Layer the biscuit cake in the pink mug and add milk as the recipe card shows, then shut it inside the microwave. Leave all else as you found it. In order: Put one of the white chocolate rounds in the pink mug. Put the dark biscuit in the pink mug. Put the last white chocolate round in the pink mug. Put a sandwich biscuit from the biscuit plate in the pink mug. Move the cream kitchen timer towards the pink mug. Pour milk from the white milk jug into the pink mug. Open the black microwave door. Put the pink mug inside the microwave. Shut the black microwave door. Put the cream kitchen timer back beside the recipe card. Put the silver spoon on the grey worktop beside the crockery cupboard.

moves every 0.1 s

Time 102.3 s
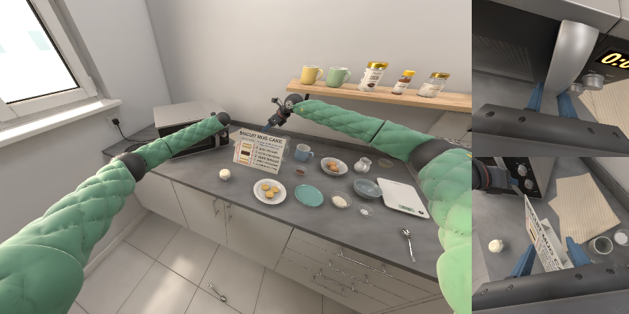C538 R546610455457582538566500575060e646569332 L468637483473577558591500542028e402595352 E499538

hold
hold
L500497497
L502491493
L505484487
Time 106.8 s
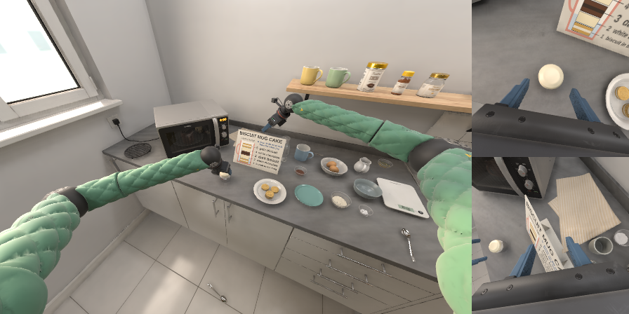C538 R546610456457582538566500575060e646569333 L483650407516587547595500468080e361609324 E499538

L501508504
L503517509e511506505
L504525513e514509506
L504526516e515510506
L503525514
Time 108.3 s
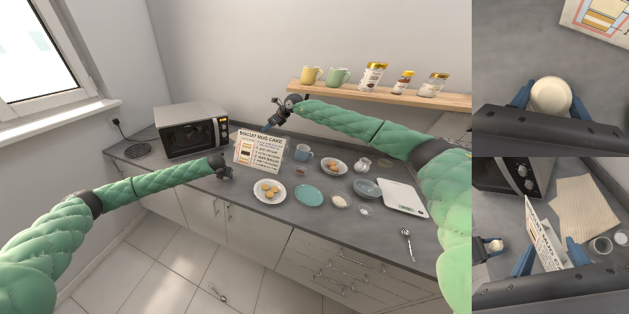C538 R546610455457582538566500575060e646569333 L486669417516587547595500468061e368616326 E499538

L499498499500500500490
L499498499500500500490
L499498499500500500490
hold
hold
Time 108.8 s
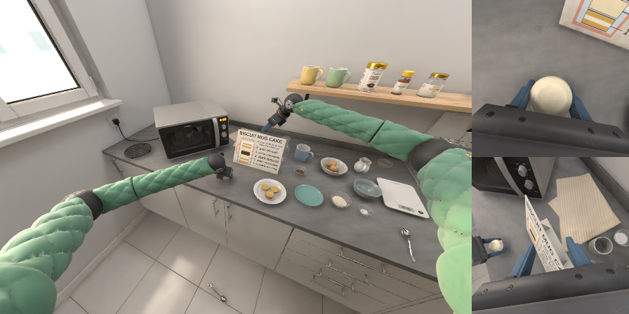C538 R546610455457582538566500575060e646569333 L486669417516587547595500468061e368616326 E499538

hold
hold
L499488499
L499476499
L498464501
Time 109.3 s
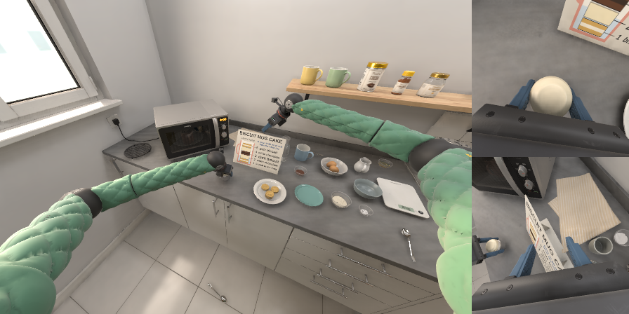C538 R546610455457582538566500575060e646569332 L486663417516587547595500468061e368614327 E499538

L498460503
L497455506e501480512
L496454508e501479512
L492459515e502481511
L488465524e505484511
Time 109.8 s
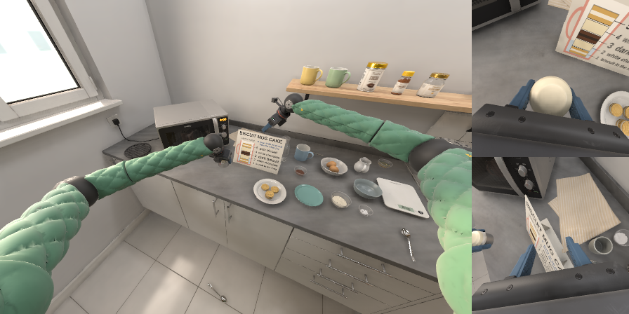C538 R546610455457582538566500575060e646569333 L484642423516587547595500468061e367604332 E499538

L486478533e508488511
L486490538e512493511
L491505539e517500511
L497517535e522507511
L502529527e524512510
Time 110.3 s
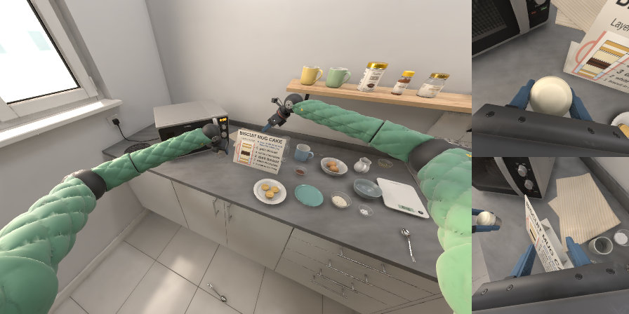C538 R546610455457582538566500575060e647569332 L480643442516587547595500468061e372601336 E499538

L505535520
L505540512
L504541507
L503537503
L502529501
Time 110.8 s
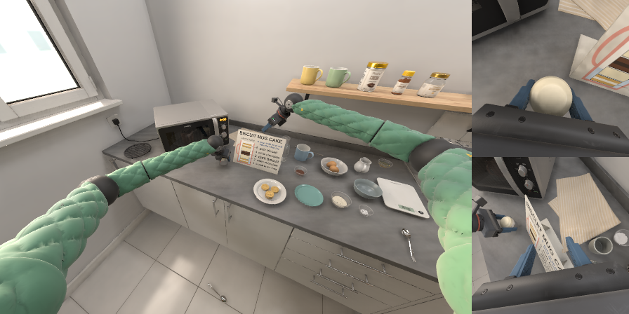C538 R546610455457582538566500575060e646569332 L482663447516587547595500468061e379609336 E499538

L500520500
L500514499500500499519
hold
L500501498
hold
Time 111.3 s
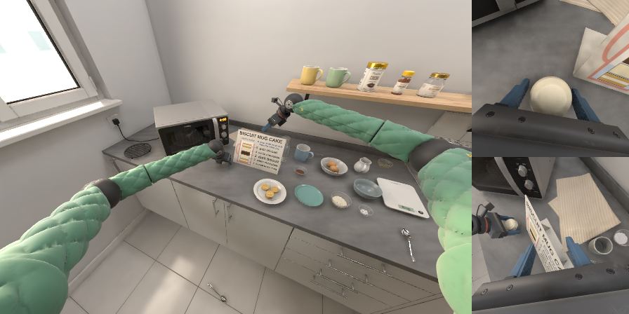C538 R546610455457582538566500575060e646569332 L483668448516587547595500468080e380612336 E499538

hold
hold
hold
hold
L498496498
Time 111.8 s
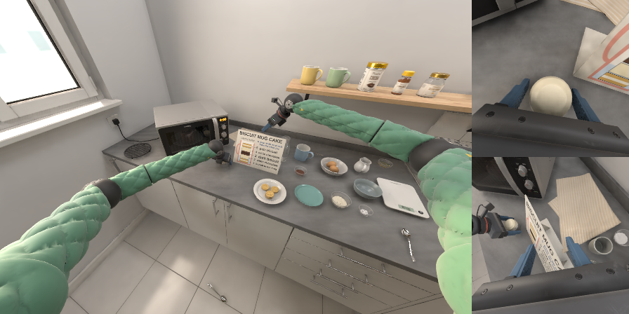C538 R546610455457582538566500575060e646569332 L483669448516587547595500468080e380612336 E499538

L497488493
L495478488
L494468482
L493461479
L493457482
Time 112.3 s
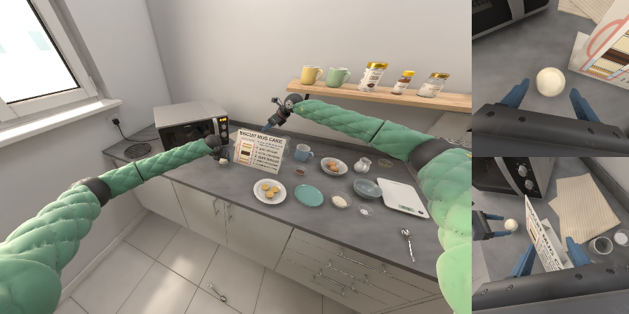C538 R546610455457582538566500575060e647569332 L480655440516587547595500468080e374608334 E499538

L495456486e493482504
L497462492
L499471496
L499484499
hold
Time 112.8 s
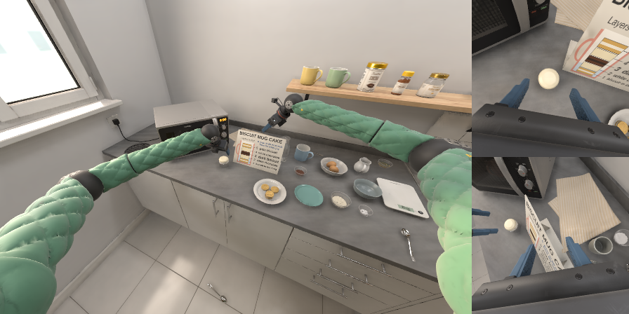C538 R546610455457582538566500575060e646569332 L479641438516587547595500468080e370601335 E499538

hold
hold
R503490488500501500500 L493497486500498500494
R508481476499503499500 L488496473499496500484
R513472465499504499500 L482494460499495500500
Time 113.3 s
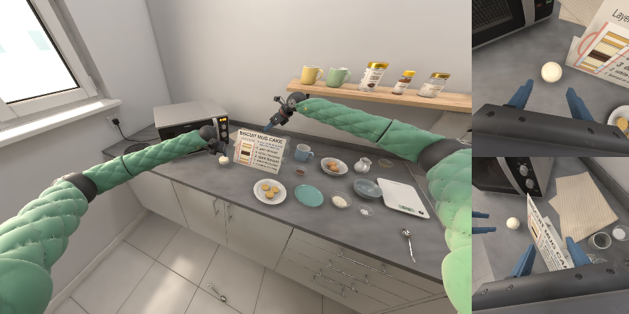C538 R548606449458582539568500573060e650568329 L476640430515587547596499471064e366601332 E499538

R515467458499505499500 L479492453498494500488
R516466456499506499500 L477493449497493500500
R517465456499506499500 L477494448497492500490
R517467458499506500500e520485478 L477495449497492500500e476498480
R518466458499506500500 L477495449497492500490
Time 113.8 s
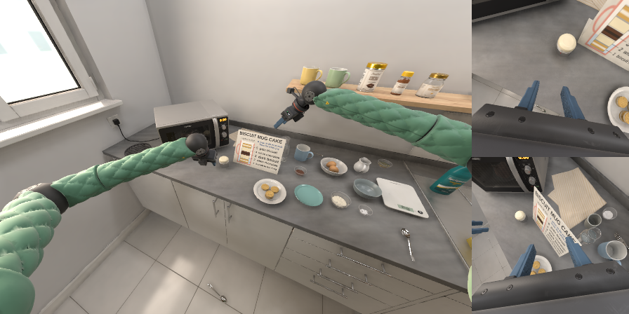C538 R556591430463583542575500567060e664560316 L466637409509589545598499483044e352601321 E499538

R519465457498506499500 L477496448496492500500
R520464456498507499500 L477499446495492500496
R519465457498506499500 L479503447495493500500
R519466458499506499500 L480507447494493499500e482500477
R520466458498506499500 L481511448493492499500e482500477
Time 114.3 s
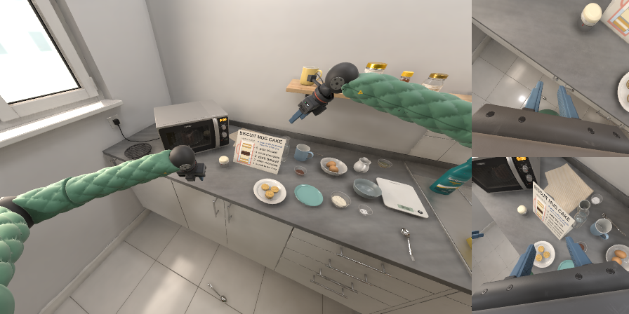C538 R567572406470584545583500556060e675553301 L454638379504592539600497498030e339600308 E499538

R522465458498506499500 L481515448492492499500
R522466459498506499500 L483522450491492499500
R523465458498507499500e513489474 L485529452492492499500
R523466459498507499500e512489474 L489537459493492498500
R523467460498506499500e510489475 L491543466493492498500
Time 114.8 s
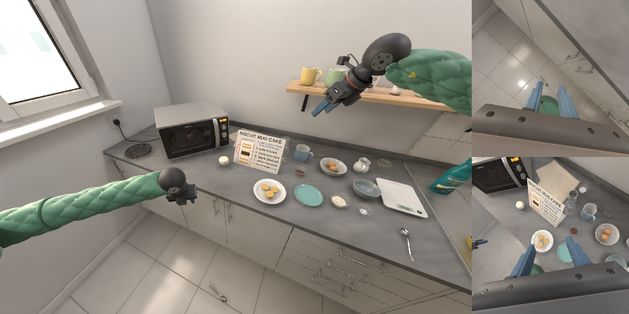C538 R579555386476586546589500546060e684547285 L447653357501596527599495513030e330603295 E499538

R519472466498505499500 L495548474494492498500
R514478475499504499500 L497548482496492499500
R507488487 L499542489497494499500
L499532493498496499500e504512496
R499499499499500500500 L500516496e502505499
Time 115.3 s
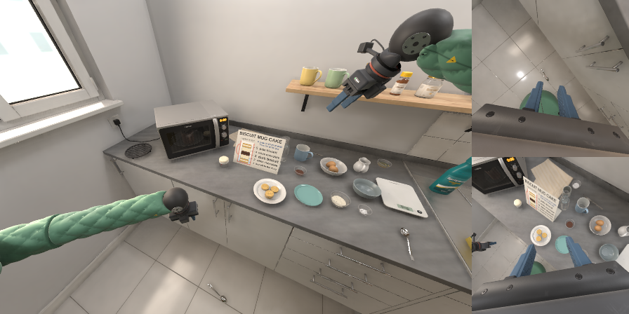C538 R584548378479586546591500542060e687545277 L446673350501598521597494523030e330611288 E499538

L499505498e502502501
Le502501502
hold
hold
R498500499 L499501499
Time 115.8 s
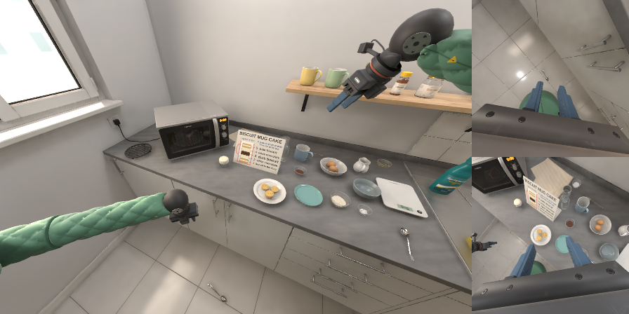C538 R585548377479587545591500542060e687545277 L446674350501598521597494524030e330612288 E499538

R498504499e498506506 L499504499e502506503
R498508499e498511506 L499509499e502511503
R499512499e498515505 L500512499e502516503
R499515499e498518505 L500516499e502519502
R499519498e498522505 L499520499e502522502
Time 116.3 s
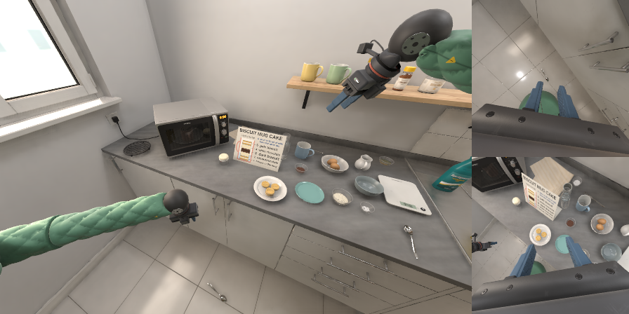C538 R584549377479587545591500542060e687544277 L446674350501598521597494523030e330611288 E499538

R499522498e498524505 L499523499e502524502
R499525499e499524504 L499526499e502525501
R499524499e499523504 L499525499e502524501
R499521498e498522504 L499522499e502523502
R498521498e498523505 L500521499e502524502
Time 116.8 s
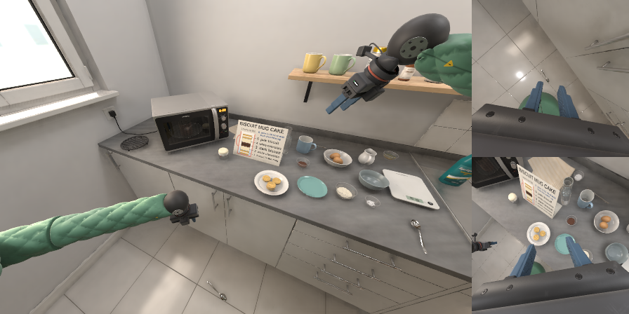C538 R585550377479587545591500542060e687544276 L446676350501598521597494524030e330611288 E499538

R498519499e498522505 L500519499e502523502
R499519499e498522505 L499520499e502523502
R499519499e498522505 L499521499e501522502
R499520498e498522505 L499520499e501522502
R499521498e498523505 L499521499e502523502
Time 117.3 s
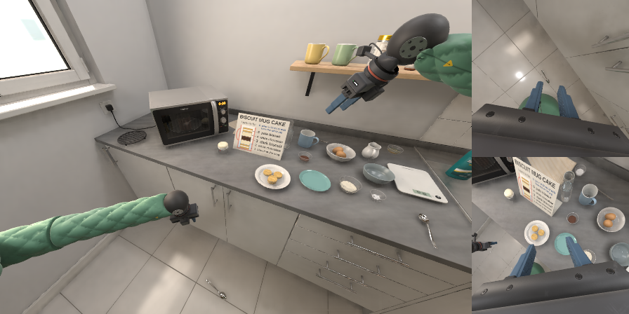C538 R584550378479587545591500542060e687544277 L446676350501598521597494523030e330611288 E499538

R499520498e498522505 L499520499e502523502
R499519499e498522505 L500520499e502523502
R498517499e498520505 L500518499e502521502
R498518499e498520505 L499519499e502521502
R499519499e498521505 L499520499e501522502
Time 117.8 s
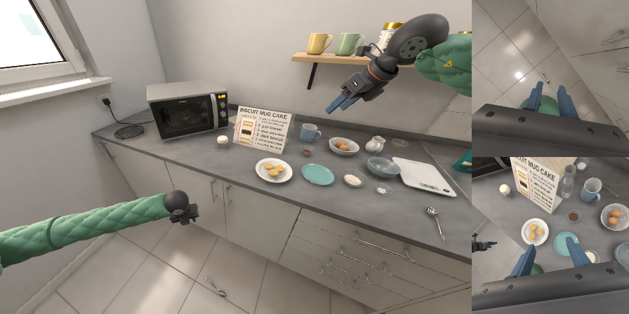C538 R584550378479587545591500542060e687544277 L446676350501598521597494523030e330611288 E499538

R499520499e498523504 L499521499e502523502
R499520498e498523504 L500521499e502523502
R499519498e498522504 L499519500e502522502
R499520499e499522504 L499521499e502523502
R499519499e498522505 L499520499e501523502
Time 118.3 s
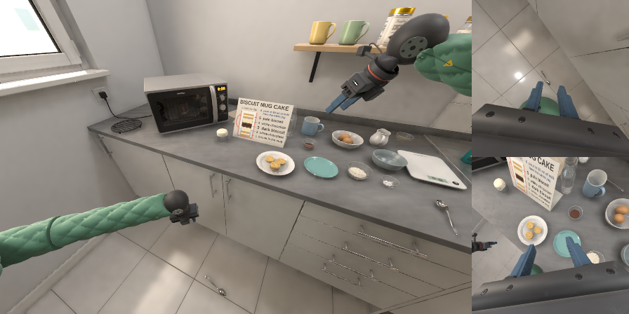C538 R584550378479587545591500542060e687544277 L446676350501598521597494523030e330611288 E499538

R499521499e498524504 L500522499e502524502
R499520499e498523504 L500520500e502523502
R499520499e498522504 L499520499e502522502
R499520498e498522504 L499521499e501523501
R499520498e498523504 L499522499e501524501
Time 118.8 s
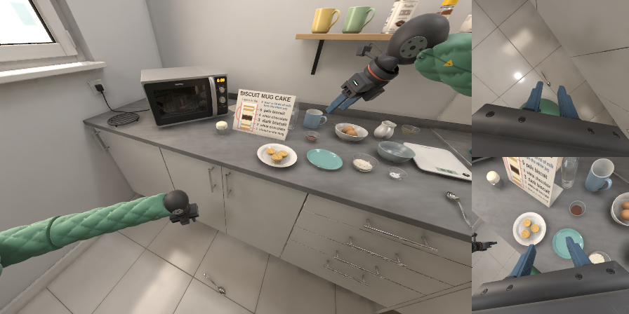C538 R585550378479587545591500542060e687545277 L446676350501598521597494523030e330612288 E499538

R498521499e498523504 L500522500e502524502
R498521499e498523505 L500521499e502523502
R499520499e499522504 L500520499e501522502
R499519499e499522504 L499520499e501522501
R499518499e499522504 L499519499e501522501
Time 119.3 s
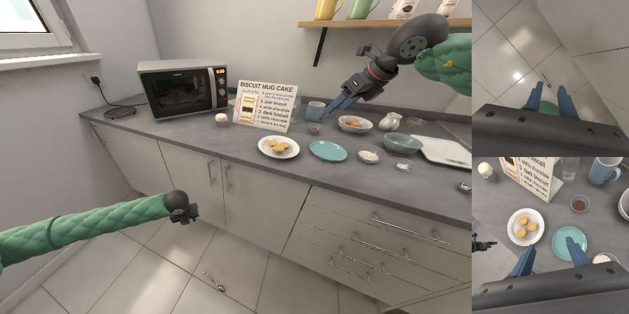C538 R584550378479587545591500542060e687544277 L446676350501598521597494523030e331611288 E499538

R499517499e498521505 L499518499e501521502
R499515499e498521505 L500515500e501521503
R499511499e498517505 L500511500e501517503
R499506499e498510504 L499507500e501510502
Re499503503 L499503499500499500500
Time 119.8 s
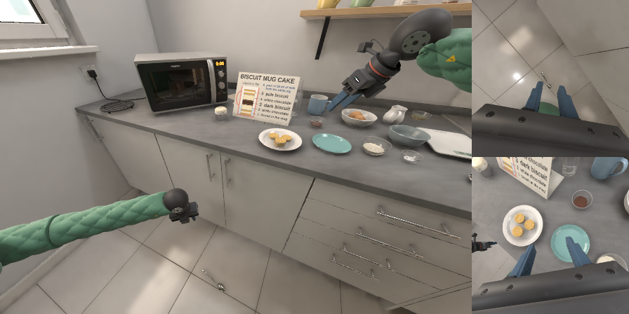C538 R584548378479587545591500542060e687544278 L446674350501598521597494524030e330611289 E499538

L499501499
hold
hold
hold
L501512497500498499500
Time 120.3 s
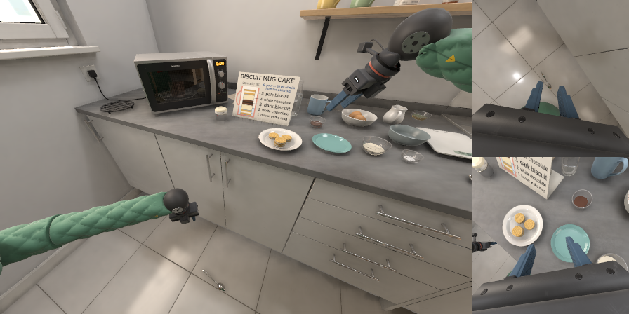C538 R584548378479587545591500542060e687544278 L446674350501598521597494525030e330611289 E499538

L503526494500495498500
L505540491500492498500
L506548490500491498500
L506552490500490497500e511525491
L507553490500490497500e512526491
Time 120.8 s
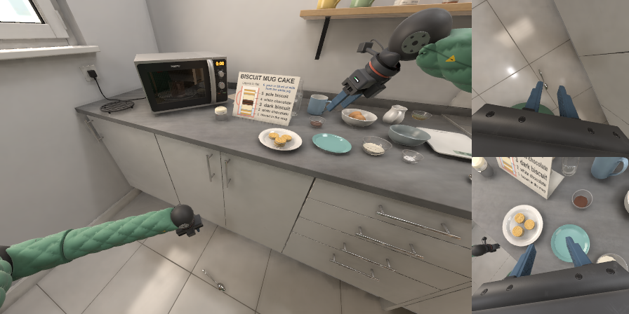C538 R584548378479587545591500542060e687544278 L449698346502598520592490539030e334622284 E499538

L507553489500490497500e514527490
L507552489500490497500e514526490
L507552489500489498500
L506552489499490498500
L507554488497490498500
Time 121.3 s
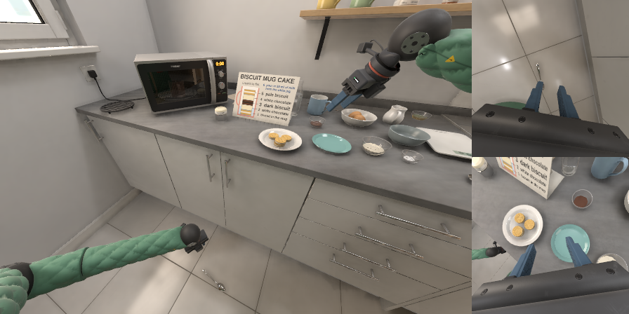C538 R584548378479587545591500542060e687544278 L452726340502598518583488555030e341636279 E499538

L506554488497489499500e520527493
L508553488496489499500e522526495
L507552488495490499500e523525495
L507552487494490499500e524526494
L508553486494489499500e526526494
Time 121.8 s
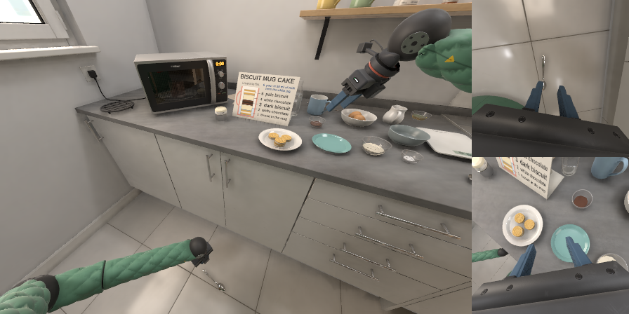C538 R584548378479587545591500542060e687544278 L456754334501600509570493571030e352649275 E499538

L508552487494489500500e527525495
L507551487494490500500e528524495
L506546489495492500500e525521496
L504538492496494500500
L503530496498496500500
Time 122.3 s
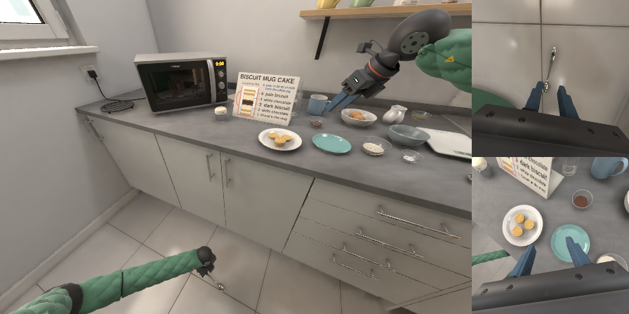C538 R584548378479587545591500542060e686544278 L459778329500600500559500581030e365660272 E499538

L501523498
L500513499
hold
hold
hold
